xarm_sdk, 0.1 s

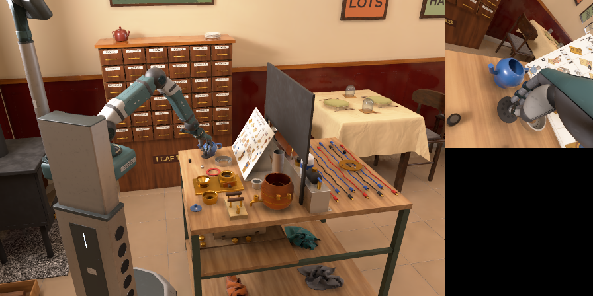R 643 -221 69, 0 0 -100, 93 -38 0, 4, tips 15 37 124, 21 56 125, 4 57 125. Base. Camera -1069 -942 974, 85 31 -43, 33 -94 -1
arm.set_servo_cartesian([643.4, -220.8, 69.2, 179.8, -0.1, 67.7])
arm.set_gripper_position(39)
arm.move_thumb(15.1, 36.7, 123.8)
arm.move_index(21.0, 55.7, 125.2)
arm.move_middle(4.1, 56.6, 124.7)
base.move(0.0, 0.0, 0.0)

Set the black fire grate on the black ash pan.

arm.set_servo_cartesian([638.6, -224.9, 72.1, 180.2, -0.1, 67.2])
arm.set_gripper_position(0)
arm.move_thumb(16.8, 46.0, 120.8)
arm.move_index(20.3, 48.1, 122.2)
arm.move_middle(3.9, 54.2, 123.5)
